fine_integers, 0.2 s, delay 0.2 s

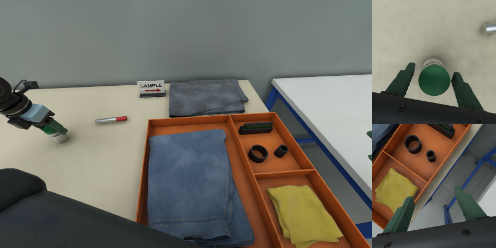R 492 -339 184, 16 39 -91, 93 -37 0, 70. L 390 568 57, 17 2 -98, 11 -99 0, 64. Base. Head 16 48. Camera 201 22 456, 64 18 -74, 28 -96 0
49242,-33851,18358,-23562,-16070,-5278,6992,39015,56766,5658,-31151,-1649,-2734,6423,0,0,0,2805,8391

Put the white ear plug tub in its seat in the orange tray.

49229,-33841,18352,-23543,-16065,-5287,6992,39017,56755,5691,-31144,-1637,-2741,5523,0,0,0,2784,8391
